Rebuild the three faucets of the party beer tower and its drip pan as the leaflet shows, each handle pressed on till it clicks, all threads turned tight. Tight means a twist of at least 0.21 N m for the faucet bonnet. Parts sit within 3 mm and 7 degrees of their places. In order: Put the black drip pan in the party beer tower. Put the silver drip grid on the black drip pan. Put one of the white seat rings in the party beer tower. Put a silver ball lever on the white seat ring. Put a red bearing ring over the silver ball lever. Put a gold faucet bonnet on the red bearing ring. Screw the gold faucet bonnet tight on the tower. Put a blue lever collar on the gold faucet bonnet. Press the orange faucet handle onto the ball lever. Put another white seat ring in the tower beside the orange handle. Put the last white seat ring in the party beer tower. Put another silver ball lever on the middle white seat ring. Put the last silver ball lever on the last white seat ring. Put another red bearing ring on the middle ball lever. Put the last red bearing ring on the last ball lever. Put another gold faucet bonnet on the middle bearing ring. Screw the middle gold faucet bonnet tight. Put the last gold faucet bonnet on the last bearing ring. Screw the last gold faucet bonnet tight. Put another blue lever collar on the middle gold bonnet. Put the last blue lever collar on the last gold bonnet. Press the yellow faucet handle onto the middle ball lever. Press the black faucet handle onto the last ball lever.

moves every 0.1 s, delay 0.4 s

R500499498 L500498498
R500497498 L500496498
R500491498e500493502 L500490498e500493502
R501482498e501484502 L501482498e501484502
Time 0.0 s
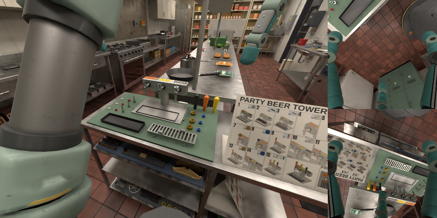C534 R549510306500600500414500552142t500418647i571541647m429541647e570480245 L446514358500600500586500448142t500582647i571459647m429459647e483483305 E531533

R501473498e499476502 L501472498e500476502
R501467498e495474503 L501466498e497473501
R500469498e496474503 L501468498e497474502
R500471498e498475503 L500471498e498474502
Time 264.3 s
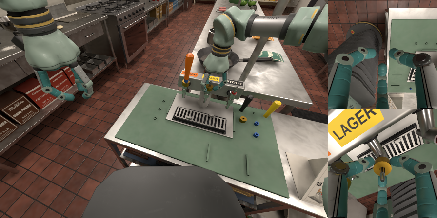C549 R554594366501600500528500404035t500475646i522512646m478513646e598525311 L447561318500600500483500598028t500522647i519489646m481489646e386521290 E500548

R501499499500431501500
R501499499500435501500
R500499499500454500500
hold
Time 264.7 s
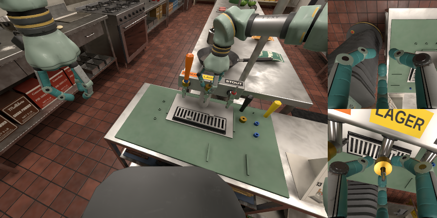C549 R554594366500600500589500455038t500473647i523513647m477513646e597524311 L447561318500600500483500598028t500522647i519489646m481489646e386521290 E500548

hold
hold
hold
R501499499501502500500t500505500i496498500m503499500
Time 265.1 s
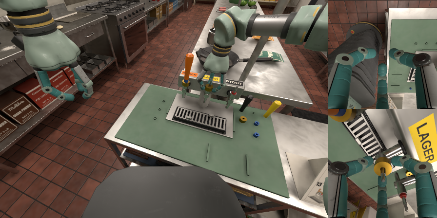C549 R554594366500600500598500521038t500473647i523513647m477513646e598524311 L447561318500600500483500598028t500522647i519489646m481489646e386521290 E500548

R501499499501507500500i495498500m504498500
R501499499500527500500t500506500i495498500
R500499498500549500500t500504500i496498500m504498501e497501502
R500499498500566500500t500504499i495497498m504498499
R500499498500572500500t500511495i486492493m513492494
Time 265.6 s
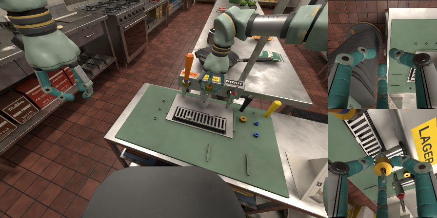C549 R554594366500600500597500523035t500475647i522512647m478513646e597524311 L447561318500600500483500598028t500522647i519489646m481489646e386521290 E500548

R500499498500574500500t500516492i477488487m520487488
R500499498500574500500t500514493i480491489m516489490
R500498498500574500500t500512495i481492491m514491492
R500498498500574500500i481493491
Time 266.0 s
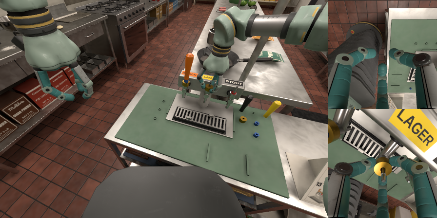C549 R554594366500600500594500467029t500478647i521510647m480512647e597524311 L447561318500600500483500598028t500522647i519489646m481489646e386521290 E500548

R500498498500574500500t500513494i480493490m515491492
R500498498500574500500e497502502
R500498498500574500500
R499498498500571500500
